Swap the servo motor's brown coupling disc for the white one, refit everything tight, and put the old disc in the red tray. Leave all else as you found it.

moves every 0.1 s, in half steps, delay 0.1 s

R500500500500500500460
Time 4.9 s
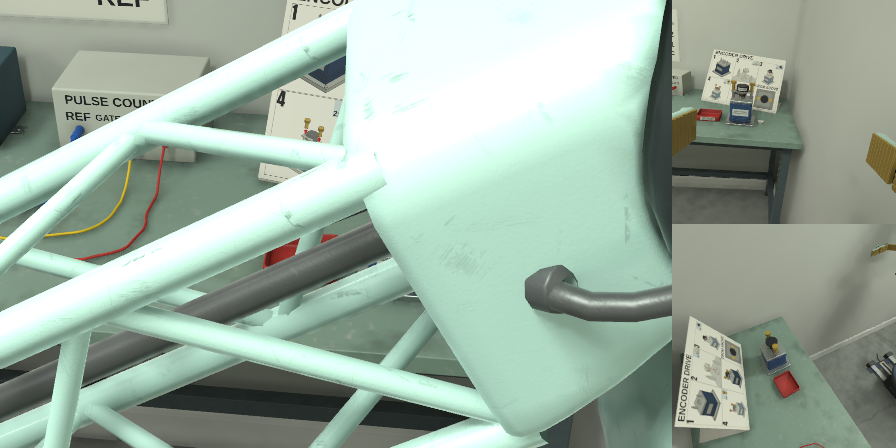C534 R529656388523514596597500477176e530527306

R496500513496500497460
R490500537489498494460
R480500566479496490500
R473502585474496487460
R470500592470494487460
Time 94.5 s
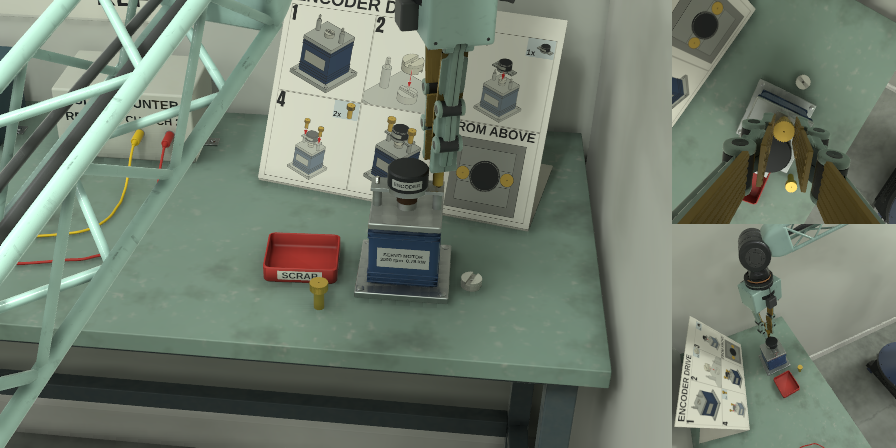C534 R533679554500600500527500404022e489564449

R500498500500418500500
R500500500500424500500
R500500500500452500500
hold
hold
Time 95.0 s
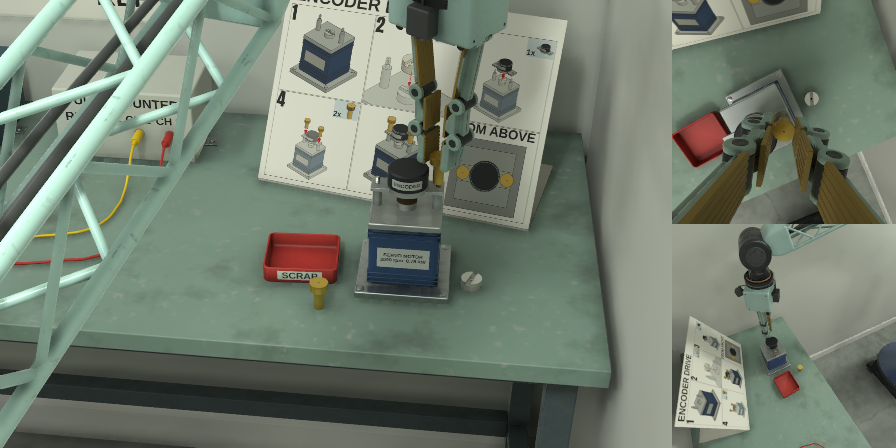C534 R533679554500600500577500436022e489563449

hold
R500482500
R502468498500506500500
R511466484500520500500
R526478470500536502500
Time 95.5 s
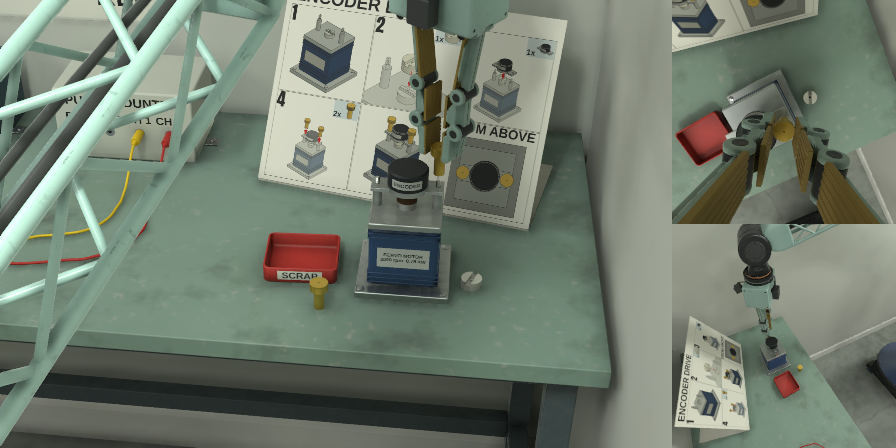C534 R533674554501600500574500433022e489561448

R541486450500550502500
R552492436500560502500
R552504434500564502500
R549516440498566500500
R539536452496566499500
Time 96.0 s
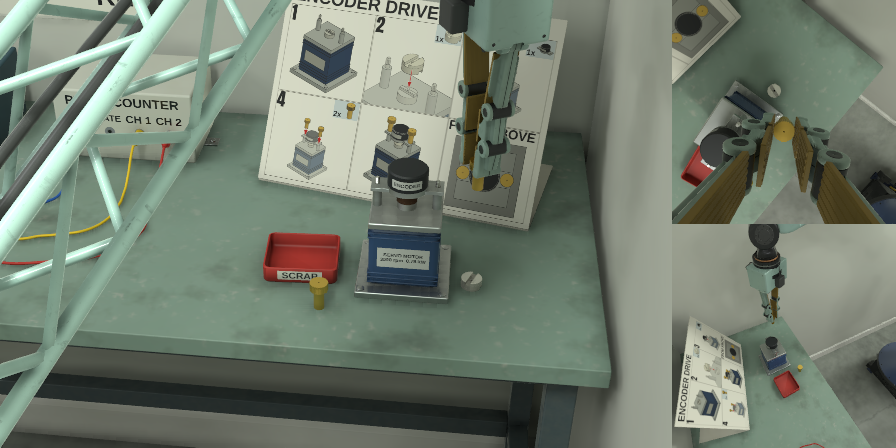C534 R545673540499600501531501405022e496548440

R529552464498566500500
R521564475498566500500
R516572480498566498500
R513580486498564498500
R508582489500564498500
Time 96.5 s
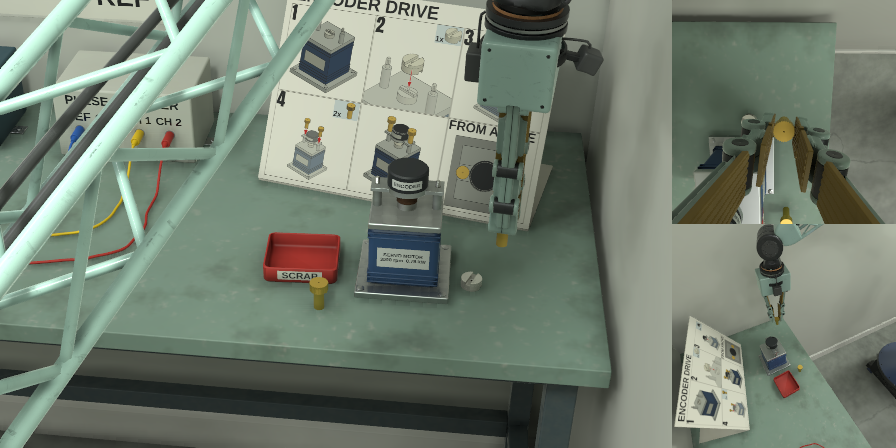C534 R552689532499600499469499405022e501551439

R505582493502562498500
R503580496502558500500
R500564498500546500500
R500546500500532498500
R500520500500516498500
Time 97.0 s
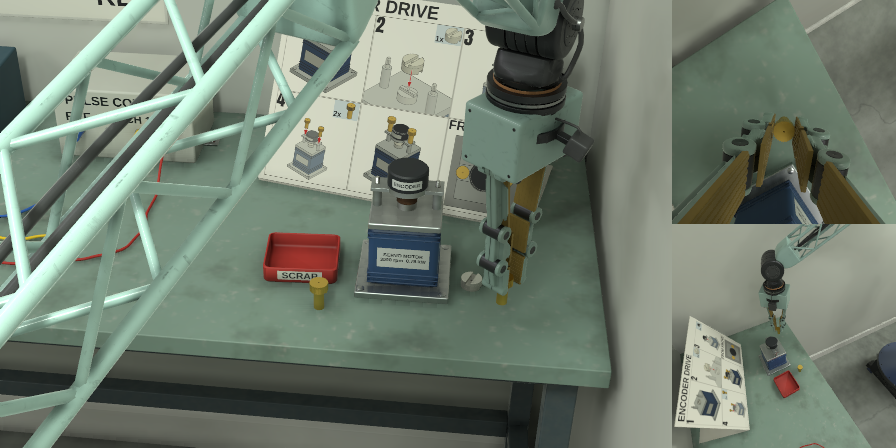C534 R553710530499600499427499432022e505563442

hold
R500498500
hold
R500502500
R500514500
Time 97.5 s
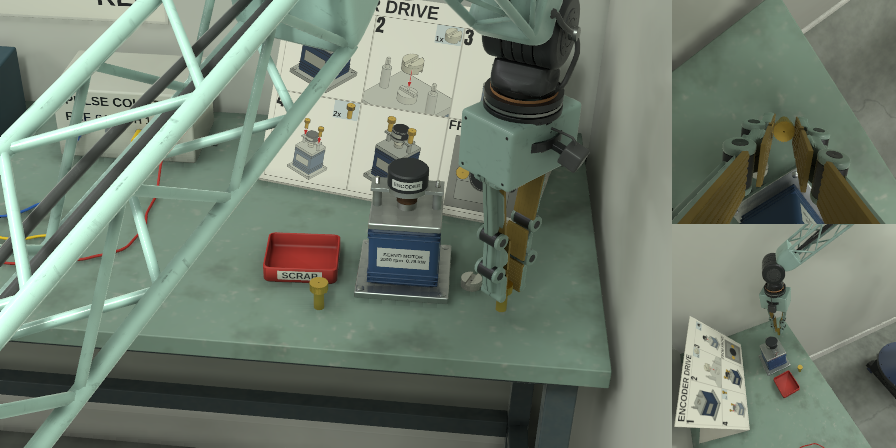C534 R553711530500600500424500435022e505565442

R500526500
R500526502
R500516500
R500508500
R500504500502500500500
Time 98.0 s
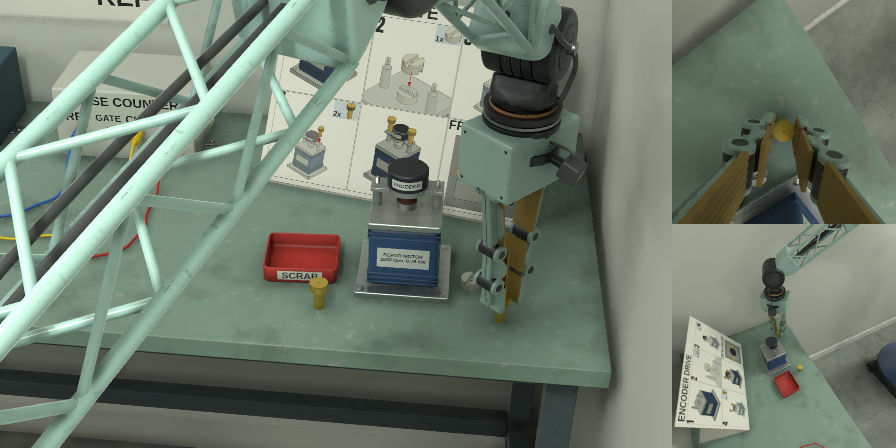C534 R553716530500600500424500435022e505568443

hold
hold
R498502500500500500540
R498502500500500500540
R500502500500500500540
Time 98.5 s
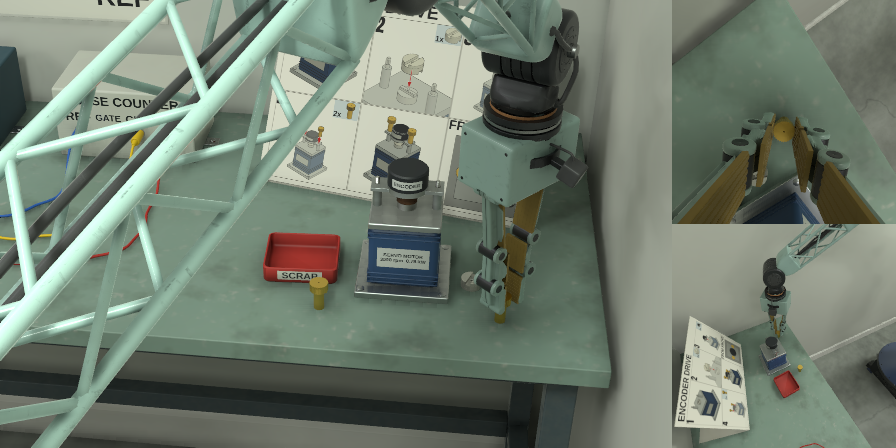C534 R553716530500600500424500435022e505568443

R500502500500500500540
R500500500500500500532
hold
hold
hold
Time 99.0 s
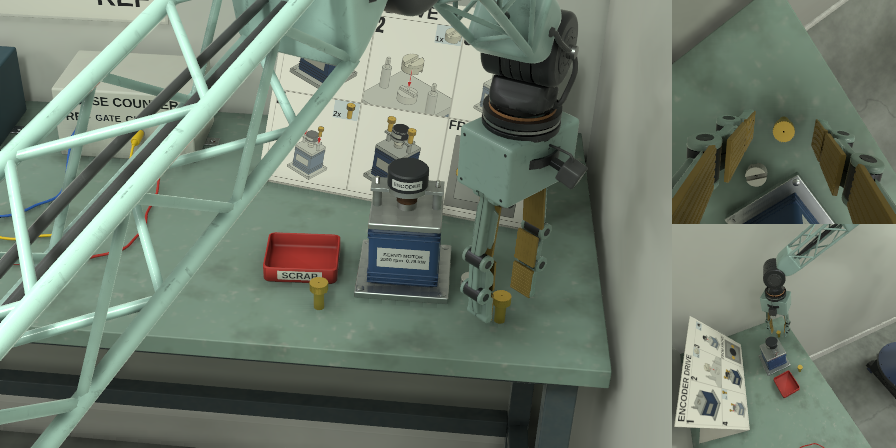C534 R553716530500600500424500435067e505568443

R500496500
R500478500500504498500
R500454500500512498500
R498432502503530494500
R498420502505548493500
R493414505508558491500
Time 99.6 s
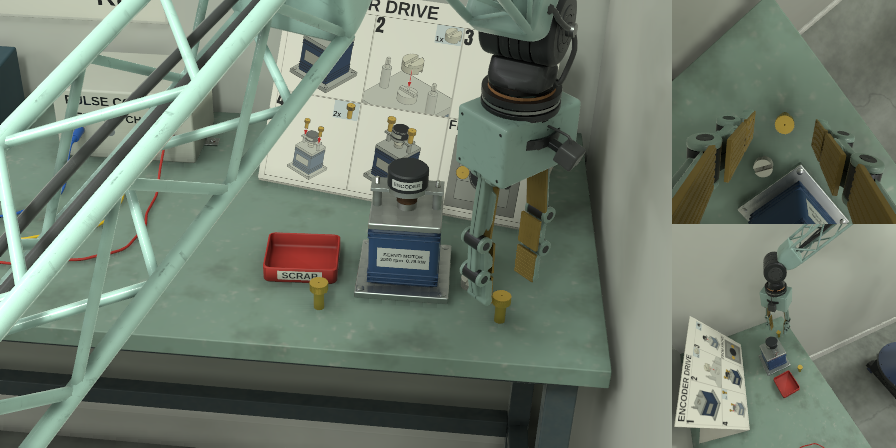C534 R553708530502600502417503444067e503560441

R490414508510562492500
R483422513512562492500
R479428517512560492500
R474438522513558494500
R469448527513558494500
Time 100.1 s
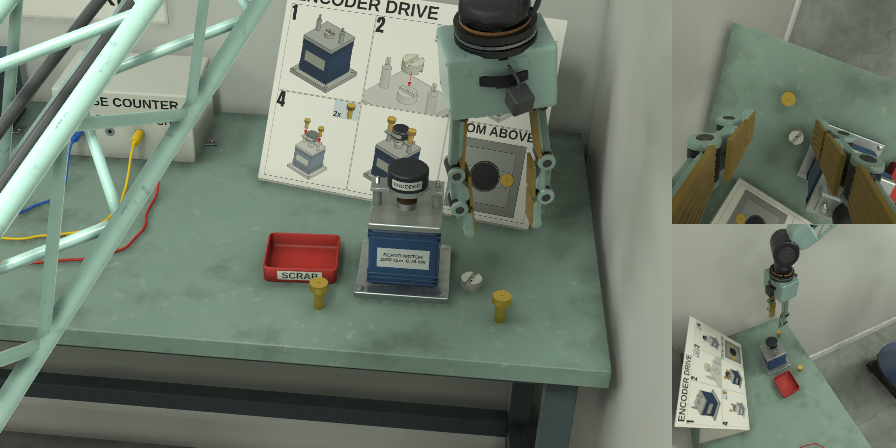C534 R549686533513599509401513498067e494539436

R462460532515558495500
R453470538515554496500
R446484543517552497500
R441494547517550497500
R437502548519548497500
